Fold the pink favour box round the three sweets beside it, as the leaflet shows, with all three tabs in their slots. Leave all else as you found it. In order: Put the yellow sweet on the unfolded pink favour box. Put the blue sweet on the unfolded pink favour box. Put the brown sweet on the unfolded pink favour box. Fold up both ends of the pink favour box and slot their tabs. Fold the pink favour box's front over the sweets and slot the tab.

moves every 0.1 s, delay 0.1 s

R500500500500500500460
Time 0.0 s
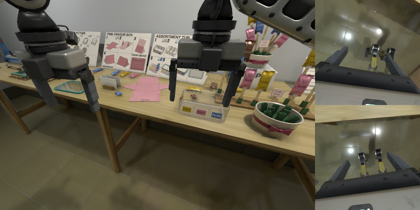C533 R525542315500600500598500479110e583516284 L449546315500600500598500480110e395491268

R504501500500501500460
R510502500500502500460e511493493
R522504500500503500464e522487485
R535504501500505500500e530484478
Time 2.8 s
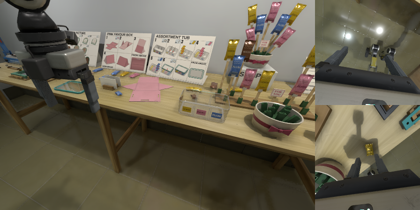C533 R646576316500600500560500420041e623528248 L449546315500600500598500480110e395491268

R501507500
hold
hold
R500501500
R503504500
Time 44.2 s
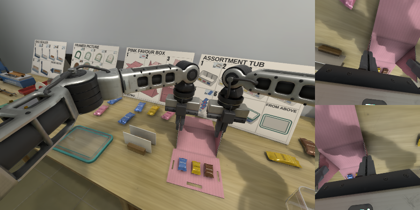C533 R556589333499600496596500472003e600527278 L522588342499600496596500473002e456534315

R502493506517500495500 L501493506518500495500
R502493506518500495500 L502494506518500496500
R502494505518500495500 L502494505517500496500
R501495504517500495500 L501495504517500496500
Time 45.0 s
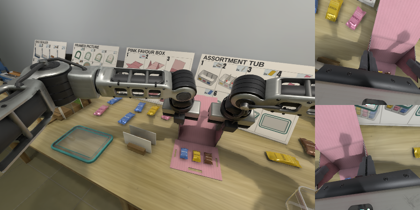C533 R557583337514586548596500473003e608523269 L523583345514586548596500473002e443529315

R499499495517501495500 L499499496517500496500
R498501493516500495500 L497501493516500496500
R497504488510500497500 L496504488510501497500
R496507484 L495507484
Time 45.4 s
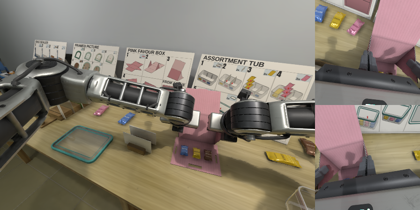C533 R556583334519571568596500472003e609524269 L522583343519571568596500473002e441530315

R495511483 L495512483
R495516482 L495517483
R495520483 L495521483
R496522485 L496523486
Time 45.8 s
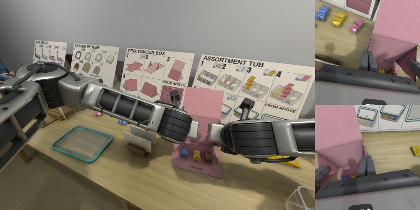C533 R554585328521568570596500472003e609526270 L521585337520569569596499472002e441532316

R497525487 L497524488
R497525490 L497524491
R498521494 L498521494497500501500
R499515496 L499515496e502505500
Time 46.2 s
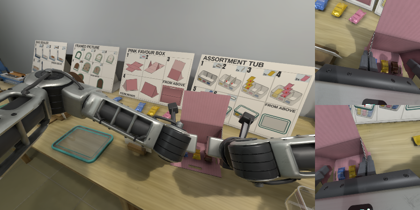C533 R552591322520569570596500472003e608530271 L519592331520569570596500472002e442537316

R500513497 L500513498e502501500
R500512499 L500512499e500502500
R500510500 L500511500
R500510500 L500510500
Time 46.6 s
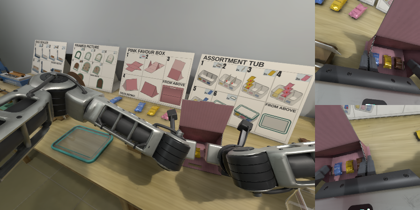C533 R552595321520569569596501472003e608532271 L519595330519569569596500473002e443537316

R501510501 L500510501
R501509501 L501510501
R501508501
R501505501 L500506501
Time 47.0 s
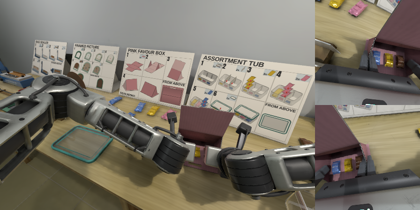C533 R552596321520569569596500472003e608533272 L519597330519569569596500473002e443538316

R501498501 L500499501
R501491501 L500491501
R501490501 L500490501
hold
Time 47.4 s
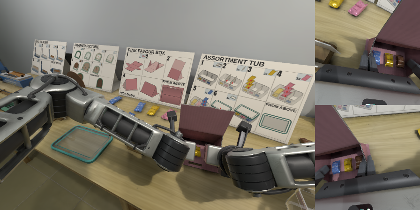C533 R552594320519571568596500472003e608531271 L519594330519571568596500473002e442537316

hold
hold
R500506500500500500490 L500506500500500500490
R500511500500500500515 L500511500500500500514
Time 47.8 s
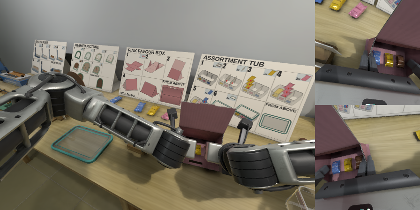C533 R552594320520571568596500472003e608531271 L519594330519571568596500473002e442537316

R500508500500500500509 L500508500500500500509
hold
hold
R500500499 L500500499
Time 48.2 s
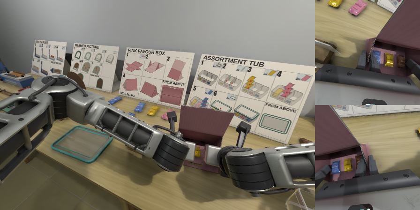C533 R552596320520571568596500472011e608532271 L519597330519571568596500473011e442539316

R498496495498500500500 L499496496499500500500
R497490490496500501500 L498490492497500501500
R496484486494500502500 L496483486496500502500
R498481483493500502500 L494479482495500502500
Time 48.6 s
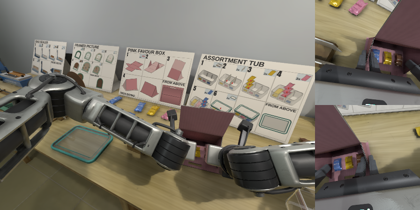C533 R551592317518575564596500472011e609529270 L518593326518573565596500473011e442536316

R506484484493500502500e510484486 L490476483494500501500e492481499
R516489488494500501500 L485475486494500501500
R528491490493500502500 L480476490494500502500
R534489489492500502500 L476479495494500502500
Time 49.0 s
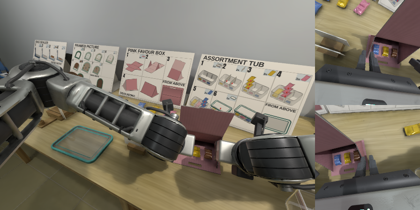C533 R558587311516581556596500472011e616524260 L511582320517579559596500472011e436529315

R529483490492500503500 L473484502493500502500
R519476492491500503500 L472489509491500503500
R509466495489500502500 L477493515490500503500
R501457496487500503500 L486495520489500503500
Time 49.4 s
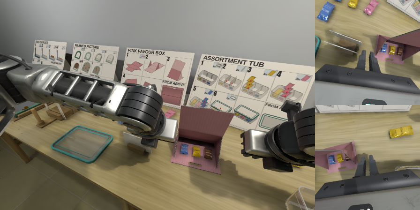C533 R567579307513588546596500473011e622522248 L501577322515585550596500472011e424527312

R496451497486500504500 L496498526487500504500
R494449497486500504539e488473506 L504499531485500505500
R487455499487500503500 L508501534483500505500
R479464501489500503500 L510501535483499505540
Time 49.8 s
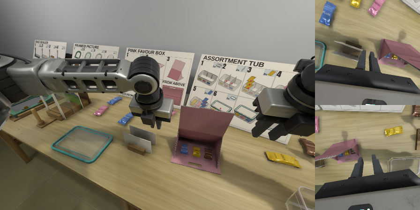C533 R565558306508596528596500473041e620513248 L500576334509595531596500472011e422526311

R469476506492500502500 L514503533484499505540
R462486510495501501500 L520506529484500505534
R456495512497501500500e466484531 L526511522485500504500
R454500513e465487529 L532515515487500503500
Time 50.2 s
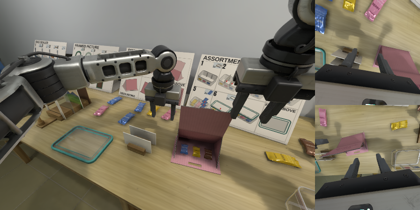C533 R550548309505598518596500472050e609504259 L508578347502600506596500472060e438528315

R459502512500500501500e469492524 L538519507490500503500
R468503509 L542523501491500503500
R480502506 L542524495493500503500
R487501504 L539522492495500502500
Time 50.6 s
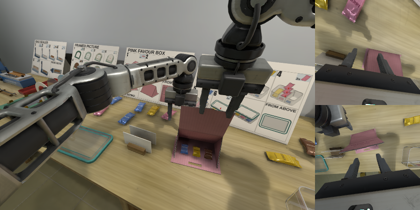C533 R534549313505598517596500472050e596500269 L524587349497599488596499472060e463533314

R494500502 L531518490497500502500
L523515490
L515510494500499501500
L509506496
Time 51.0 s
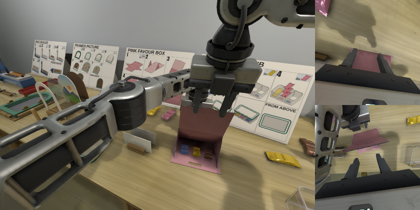C533 R532549314505598517596500472050e593500271 L537594344495598483596500473060e487538304

R500500500 L505503498500500500500
hold
hold
hold
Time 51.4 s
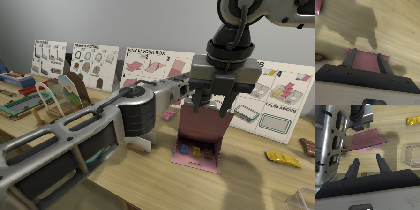C533 R532549314505598517596500472050e593500271 L538595344495598483596500472060e489539303

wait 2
R502500507499499500516
R504500515
R506501519
R505503517
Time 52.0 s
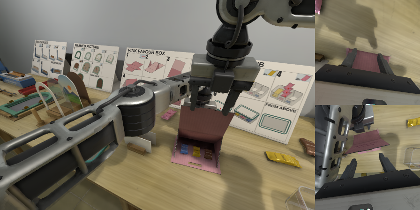C533 R533549317505599516596500473066e593501272 L538595344495598483596500473060e489539303

R503506512
R502507506
R501506502
R500505500
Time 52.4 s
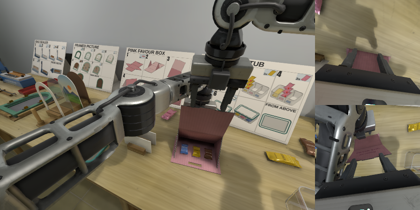C533 R535551322505599516596500473066e592503274 L538595344495598483596500473060e489539303

R499503498
R499503496
R498504493
R497505491
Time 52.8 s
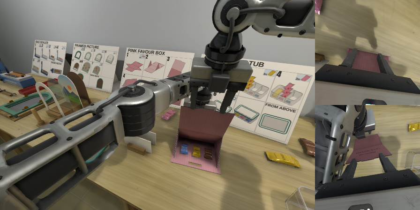C533 R534552321505599517596500473066e593503274 L538595344495599483596500473060e489539303

R497506489 L500500497
R496506487 L500500494
R496507486e502497497 L499501493
R496508486 L500501492
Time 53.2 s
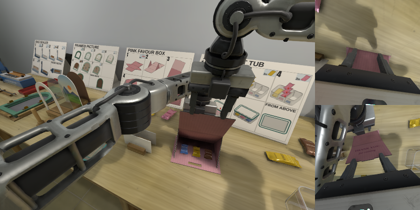C533 R533553317505599517596500473066e593503273 L538595343495599484596500473060e486539305

R497509486 L499500492
R497509486 L500500493e492497505
R496511486 L500500496
R496513486
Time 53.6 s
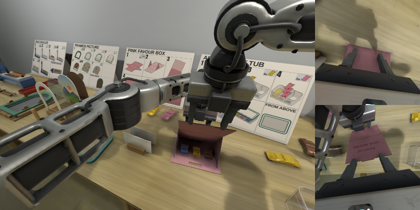C533 R531557311505599516596500473066e595502272 L538595339495599484596500473060e481539307

R496515487501500500500
R496518487502500499500
R497520489503500499500
R498522491504500499500
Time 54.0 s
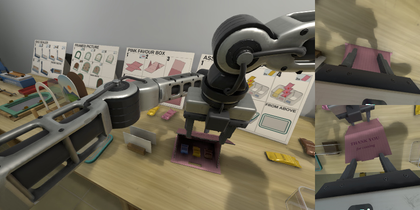C533 R529564304506598519596500473066e595504273 L538595339495599484596500473060e481538308

R498524493504500499500 L500500500
R498526495504500499500e496504505
R499527498503500499500
R501527501503500499500
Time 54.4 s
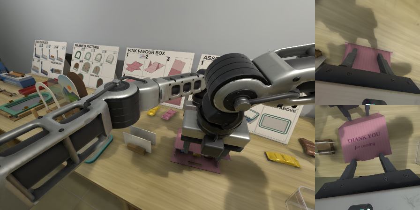C533 R529575302507597525596500473067e594506275 L538595339495599484596500473060e481538308

R502528505
R502528507502500499500
R503525511
R504521513
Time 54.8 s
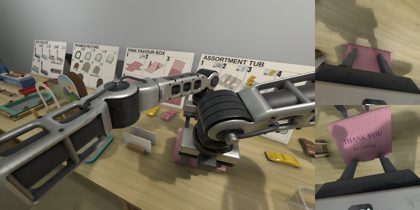C533 R529587304508596528596500473066e593512278 L538595339495599483596500473060e481538308

R505518514499500500500
R504515514498500501500
R504512513498500501500
R503510512498500501500
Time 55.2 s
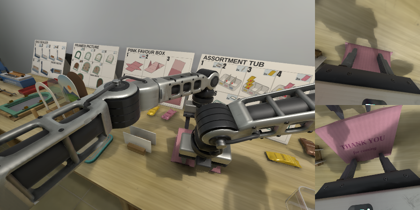C533 R531593309508596526596500473067e593516280 L538595339495599484596500473060e481538308

R503508510
R502506508
R502504507
R502503506
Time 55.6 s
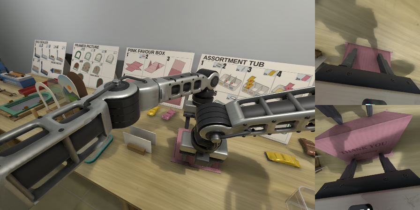C533 R532597314507597524596500473067e593519280 L538595339495599484596500473060e481538308

R502503506
R502504506
hold
R502503505
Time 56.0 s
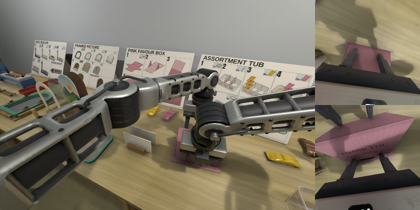C533 R532598315507597524596500473066e593520281 L538594340496599484596500473060e481538308

hold
hold
R501499501
R500496496e498494499 L500501498
R499492491 L499496500500500500500
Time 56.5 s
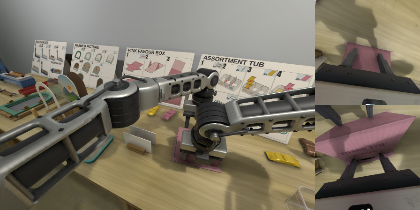C533 R533597314507597524596500473066e593520280 L538594339495599484596500473060e481538308

R500486487499500500500 L498487504
R505476484497500501500 L495473510502500499500
R511468481495500501540 L492462513504500499500
R518465481494500501540 L484457513505500499500
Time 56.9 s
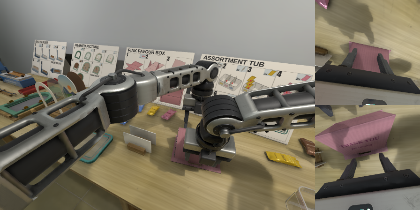C533 R535588307506598521596500473078e598513275 L536584343496599487596500473060e478533309

R525467484494500501532 L476458511505500499540
R534472489494500502500 L468463508504500499540e460477510
R542477493495500502500 L462470505504500499533
R547481495495500501500e529502464 L455479502503500499500
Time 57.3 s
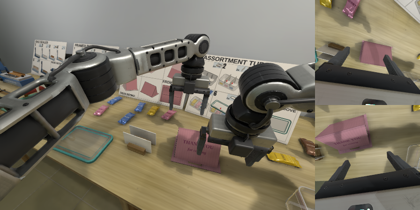C533 R549575302503599513596501473110e610511262 L523568346498600494596500473110e462523313

R548482497495500500500e525503465 L450487499502500499500
R546483498495500501500e521506468 L449491498502500499500
R543485498496500501500e516506473 L453493497502500500500
R536488498497500500500 L462495498502500500500
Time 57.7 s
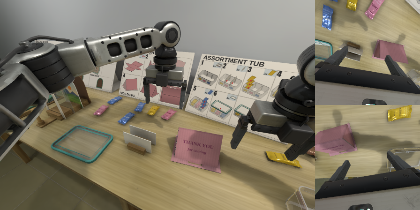C533 R568568301501600506596501473110e620513248 L502563346500600499596500473110e439521314

R528490498497500500500 L470496499
R519494500 L479498499500500500500
R511496500499501500500 L487499499
R505498500
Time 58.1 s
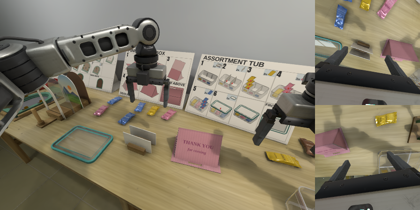C533 R577565300501600504596500473110e622515243 L493562345500600500596500473110e430522313

L499500500
hold
hold
hold
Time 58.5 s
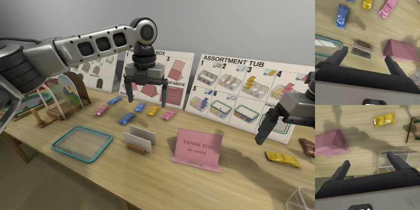C533 R578564300501600503596500473110e623515243 L492562345500600500596500473110e429522312

hold
hold
hold
hold
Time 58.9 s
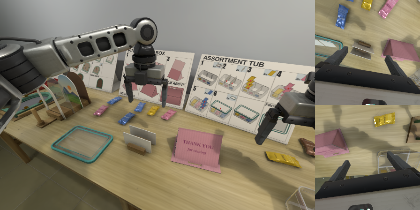C533 R578564300501600503596500473110e623515243 L492562345500600500596500473110e429522312

done
